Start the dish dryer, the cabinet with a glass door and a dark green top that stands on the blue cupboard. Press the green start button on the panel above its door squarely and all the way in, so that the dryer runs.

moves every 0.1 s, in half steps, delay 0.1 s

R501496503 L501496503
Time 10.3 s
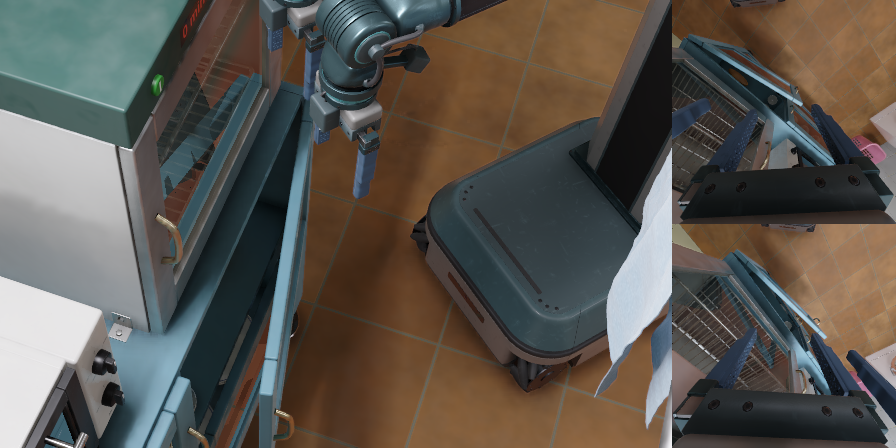C557 R504777487500600500551500414080e522714505 L519777451500600500551500414080e541714463

R502500501 L501500503
R502512501e498516499 L501510503e498516499
R502526501e498530499 L502526501e498530499
R501542503e500540500 L502542501e498540499
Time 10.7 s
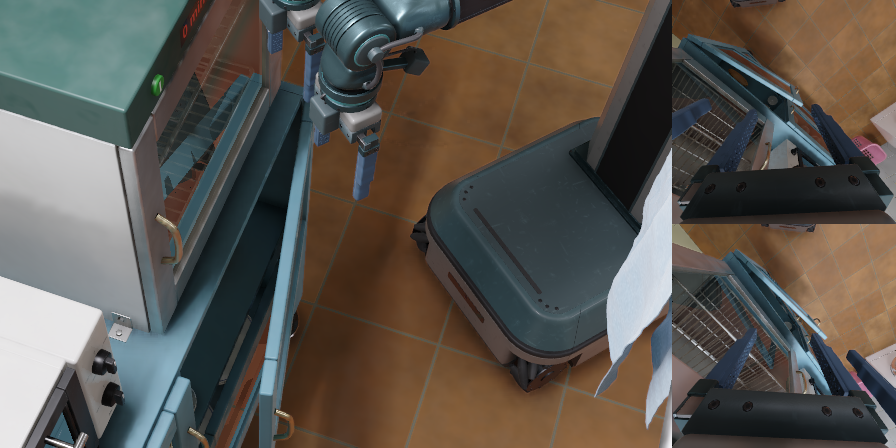C557 R504779487500600500551500414080e522715505 L519779451500600500551500414080e541715463

R501552503e500546500 L502552501e498546499
R501556503e498548499 L501556503e498548499
R502556501e498546499 L501556503e498546499
R502554501e498546499 L501554503e498546499
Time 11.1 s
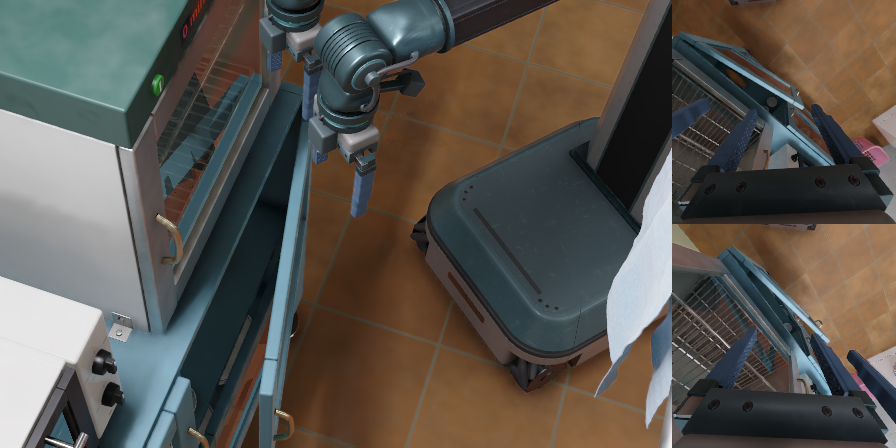C557 R504789488500600500551500414080e522725505 L519789451500600500551500414080e541725463

R502554501e498546499 L502554501e498546499
R501554503e500546500 L502554501e498546499
R501554503e500546500 L502554501e498546499
R501552503e500546500 L501552503e498546499
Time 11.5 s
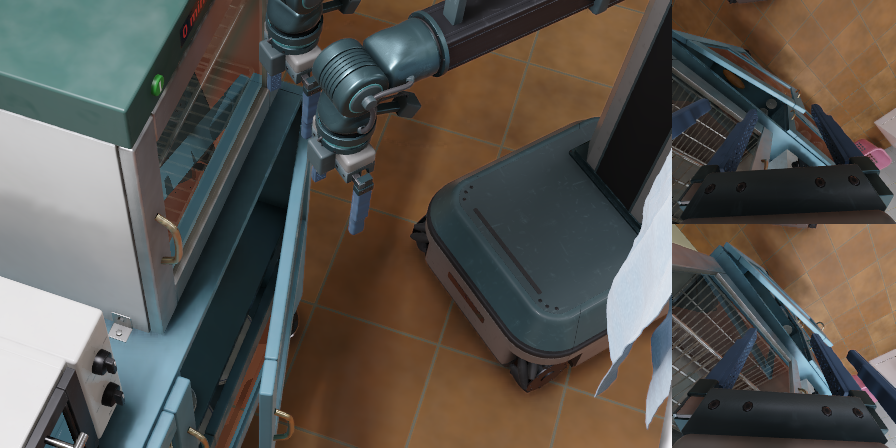C557 R504800488500600500551500414080e522737505 L519800451500600500551500414080e541737463

R502542501e500546500 L501542503e498546499
R502526501e500530500 L501526503e498530499
hold
hold
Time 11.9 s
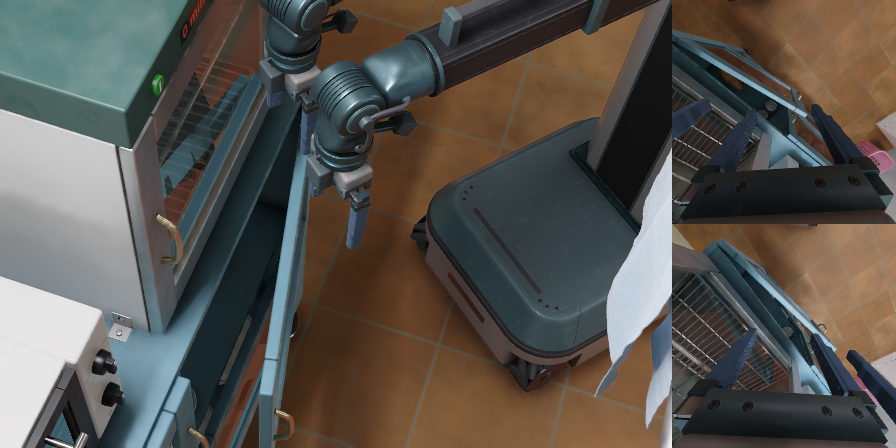C557 R504807487500600500551500414080e522744505 L519807451500600500551500414080e541744463

hold
hold
hold
L485496493499504510460
L468494488498508520460
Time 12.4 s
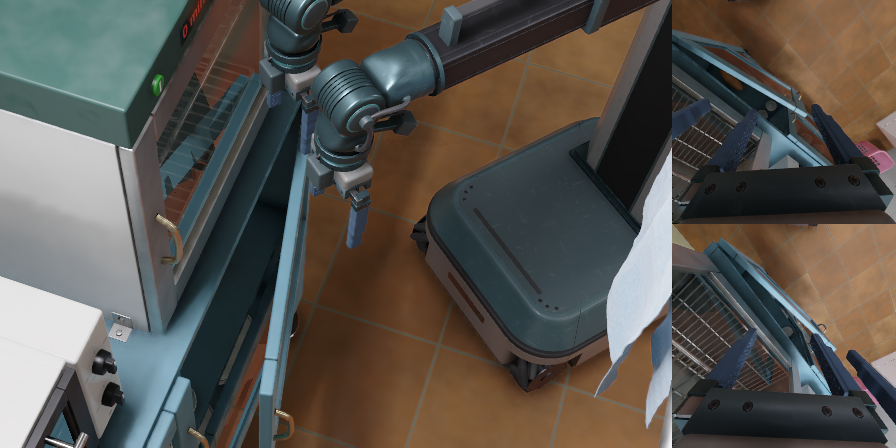C557 R504807487500600500551500414080e522744505 L518807451500600500551500414080e541744463

L456490481497512528460
L449486482495514534500
L445480482496514539460
L445474482496514539460
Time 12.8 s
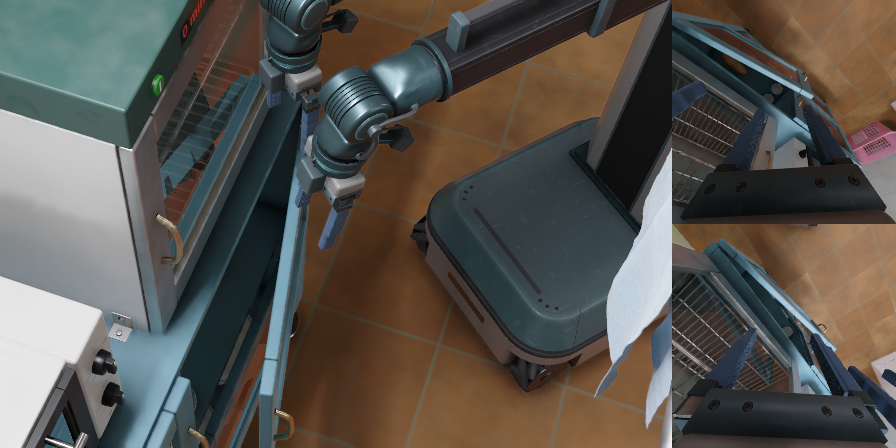C557 R504807487500600500551500414080e522744505 L510806447482598499543507410050e544744461

L446470485496514539464
L449464488496516539500
L452458491494516538500
L454454492494514538500
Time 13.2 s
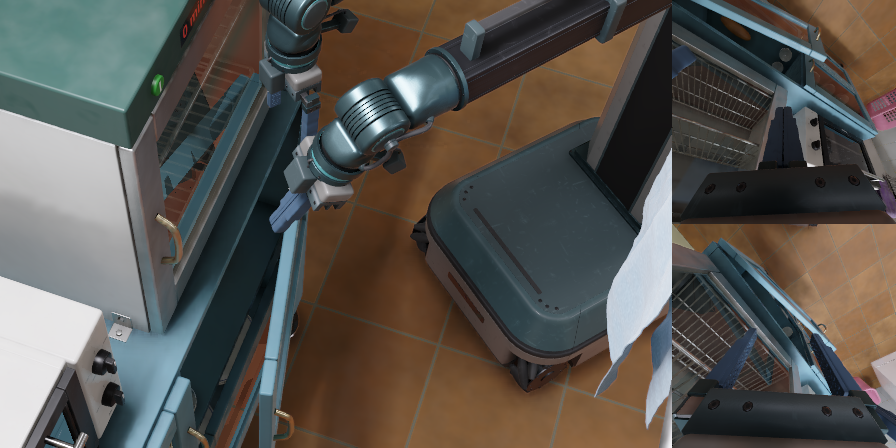C557 R504807487500600500551500414080e522744505 L498800444456590500530514406000e548744458

L458450495497514537500
L461446496497516537500
L465442499496516539500
L468436500496514539500
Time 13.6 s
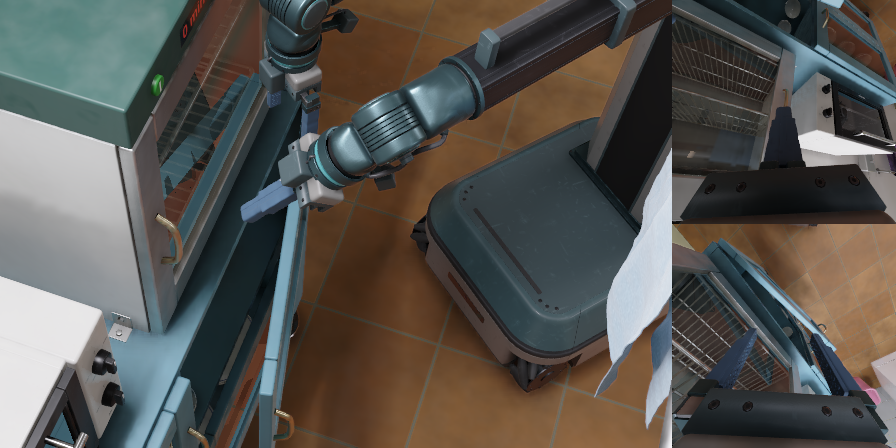C557 R504807487500600500551500414080e522744505 L489791442435576503516518403000e552744455

L472434502496514539500
L477432505496514539500
L481428507496516539500
L487426506496516539500
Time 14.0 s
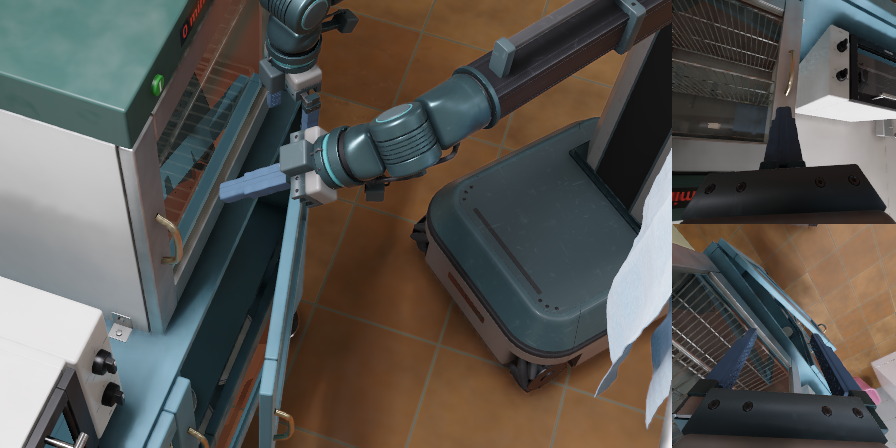C557 R504807487500600500551500414080e522744505 L482777442416553510499517401000e557744451

L494424506496514539500
L498422512496514539500
L504420514496516539500
L509420511497516537500
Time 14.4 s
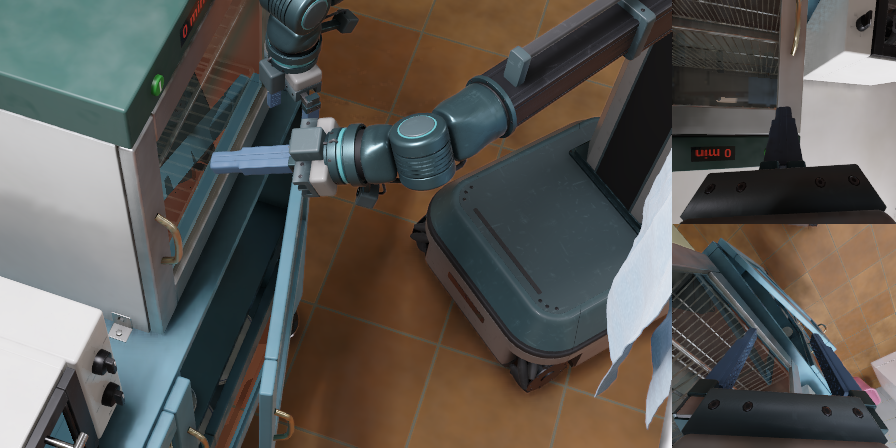C557 R504807487500600500551500414080e522744505 L481763444406530519484511402000e561744448

L515420511497516537500
L518420514497514537500
L521430513498512533500
L518446510498510525500
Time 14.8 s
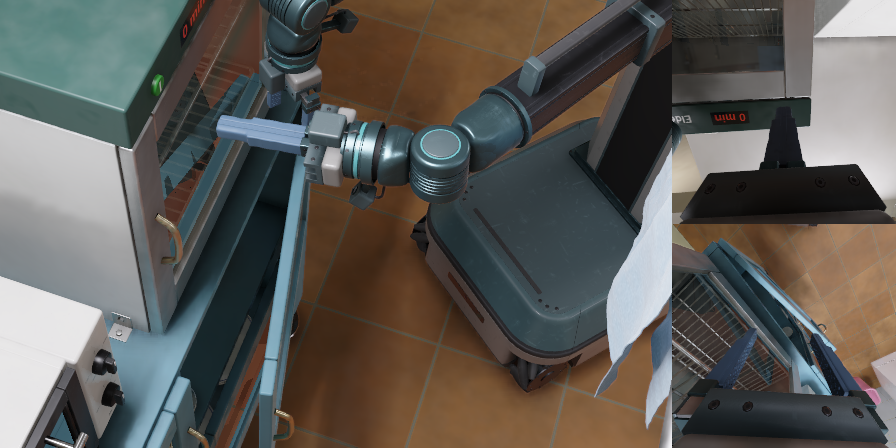C557 R504807487500600500551500414080e522744505 L484748446404506528472503404000e564744445

L511468506498506514500
hold
hold
hold
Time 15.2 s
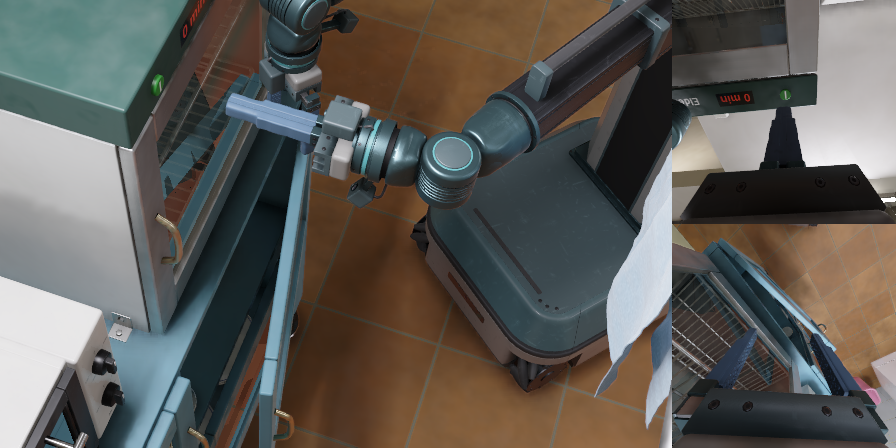C557 R504807487500600500551500414080e522744505 L485743447405498532468499405000e565744444

hold
hold
L503496505
hold
L503494505
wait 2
L481496507
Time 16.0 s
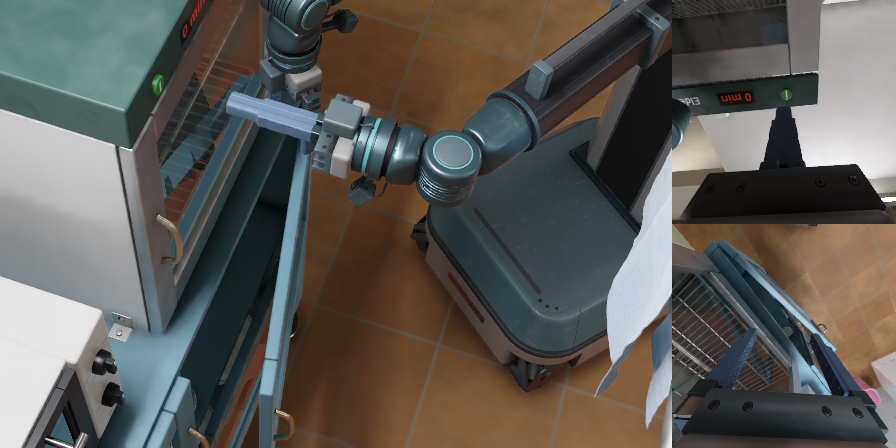C557 R504807487500600500551500414080e522744505 L486743447405498532468499405000e565744444

L461498511
L444498516501500498500
L439498518
L444498518
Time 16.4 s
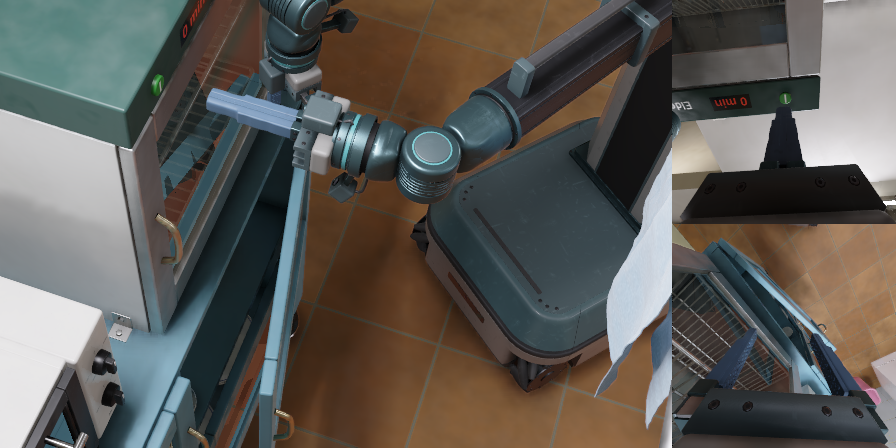C557 R504807487500600500551500414080e522744505 L477743449405498532468500405000e555744446

L455496515
L469496513
L480496510
L485496508
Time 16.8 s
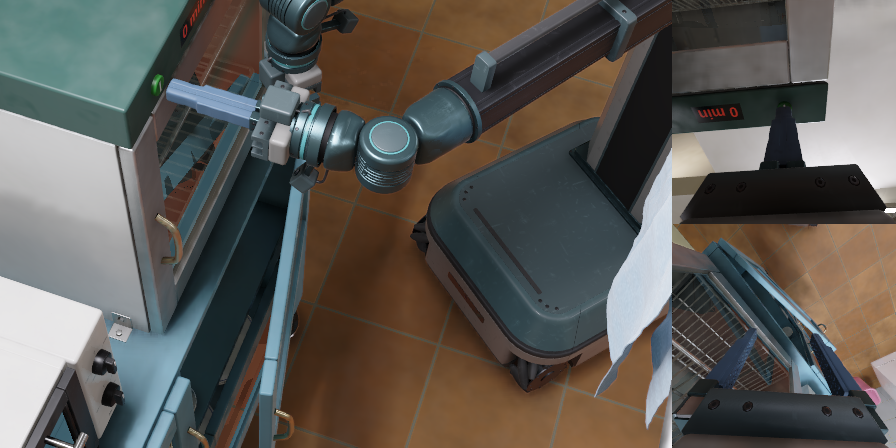C557 R504807487500600500551500414080e522744505 L468743451405499532468500405000e549744447

L485496508
L484496510
L482496509
L477496512
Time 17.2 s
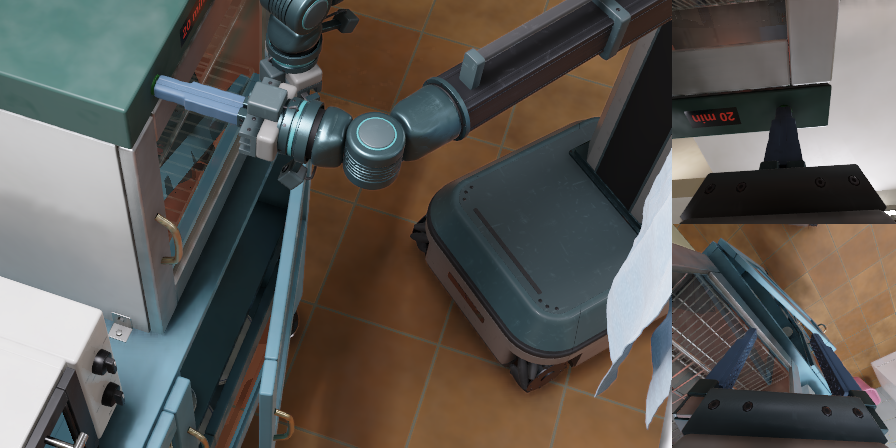C557 R504806487500600500551500414080e522744505 L466743452405499532468500405000e546744447

L473496512
L471496512
R497500503
R496500505 L470496514
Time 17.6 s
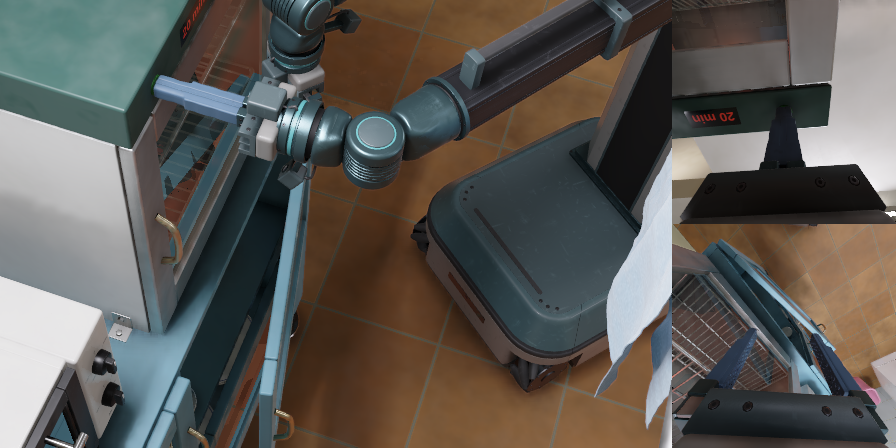C557 R505806487500600500551501414080e522744504 L466743452405499532468500405000e545744448

hold
L475496513
L499496504
L527496494500500500540
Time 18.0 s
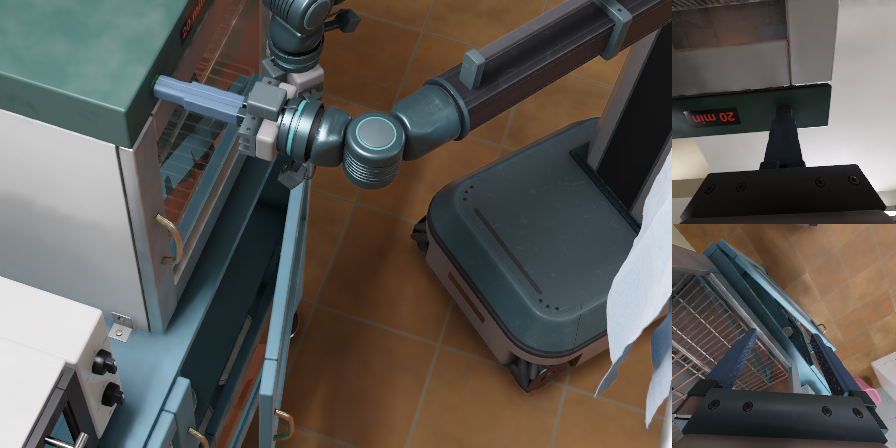C557 R504806487500600500551501414080e522744505 L466743452405499532468500405000e546744448

L564496483500500500540
L591494473500500500540
R506494502 L589492472500500500540
R504494501 L567494480500500500540
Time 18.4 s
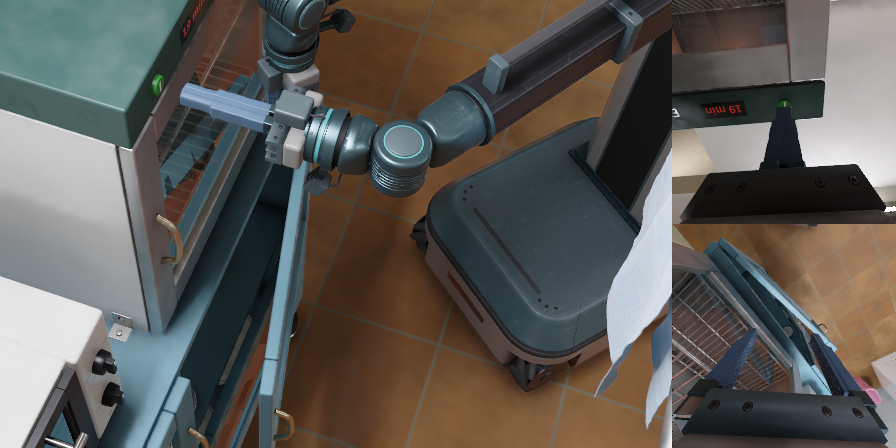C557 R504807487500600500551500414080e522744505 L478743448405499532468500405007e560744444

L537496491500500500540
R499496502 L511496499500500500540
L499496504500500500536
hold
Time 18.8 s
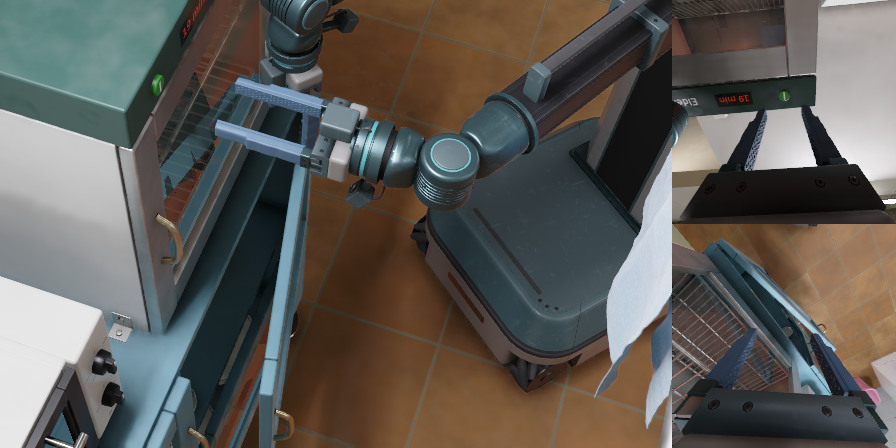C557 R504806487500600500551500414080e522743505 L485743446405499532468500405058e564743443

hold
hold
L501496503
hold
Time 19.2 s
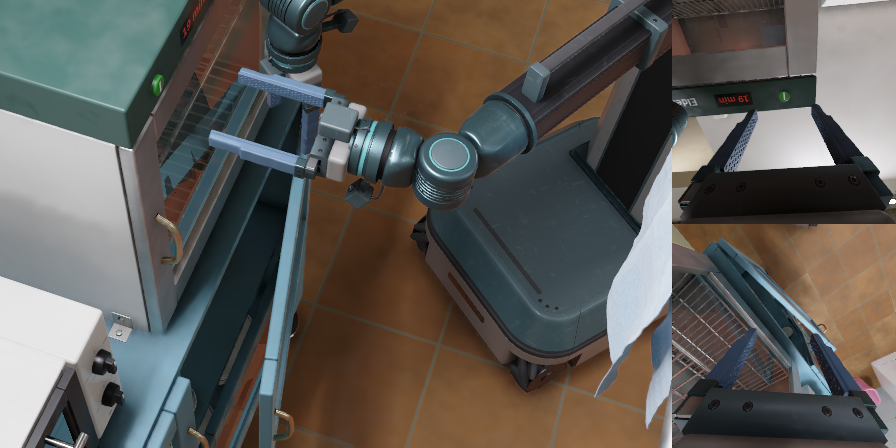C557 R504806487500600500552500414080e522743505 L485743446405499531469500405079e564743443

hold
hold
hold
hold
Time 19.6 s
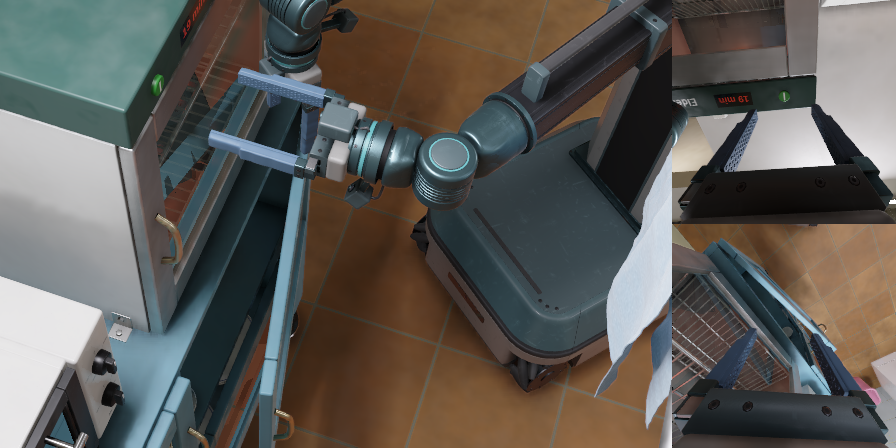C557 R504807488500600500551500414080e522743505 L485743446405499532468500405079e564743443

hold
hold
hold
hold
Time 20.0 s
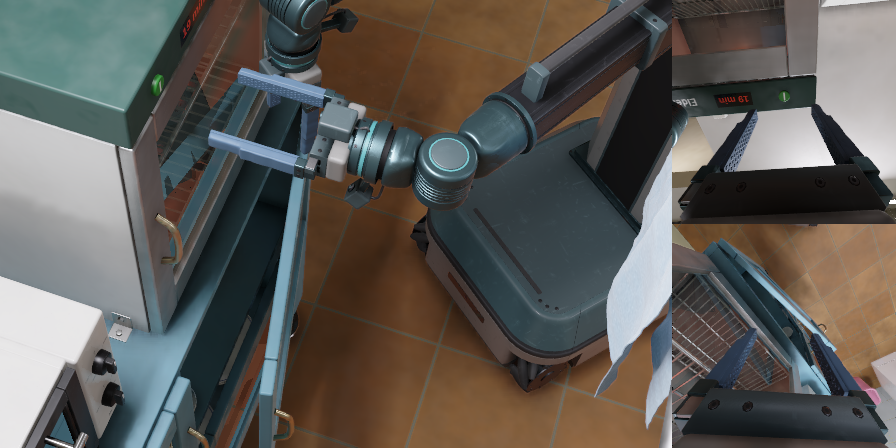C557 R504807488500600500551500414080e522743505 L485743446405499532468500405079e564743443

hold
hold
hold
hold
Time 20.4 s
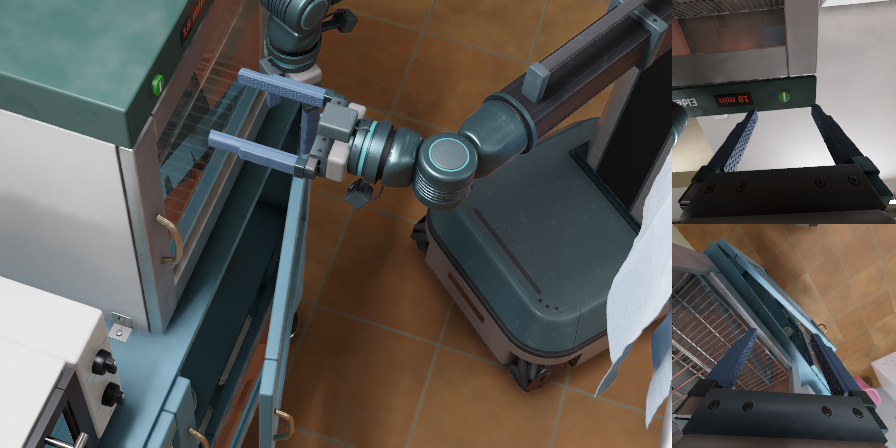C557 R504807488500600500551500414080e522743505 L485743446405499531468500405079e564743443

hold
hold
hold
hold
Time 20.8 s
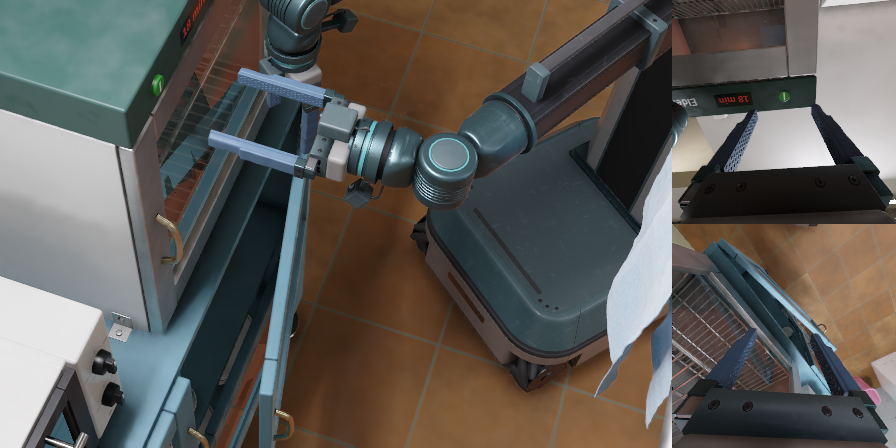C557 R504807488500600500551500414080e522743505 L485743446405499531468500405079e564743443

done
